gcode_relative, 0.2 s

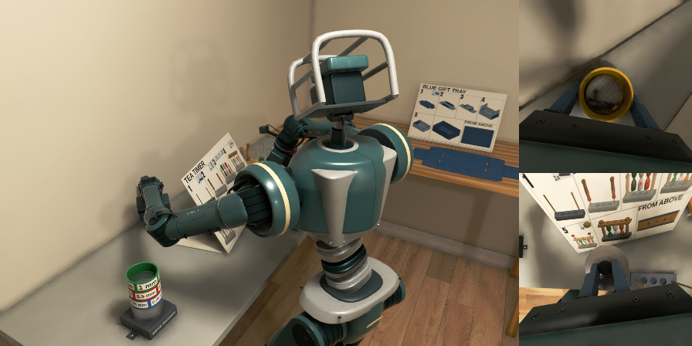R 348 -14 246, 38 27 -89, 58 -81 0, 23. L 666 260 25, 44 -19 -88, -40 -92 0, 83. Base. Camera -638 729 898, 72 -52 -46, -59 -81 0

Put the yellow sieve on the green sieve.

T1 G91 G1 X0.0 Y0.0 Z0.0 A0.0 B0.0 C0.0 S11.5
T2 G91 G1 X0.0 Y0.0 Z0.0 A0.0 B0.0 C0.0 S69.8
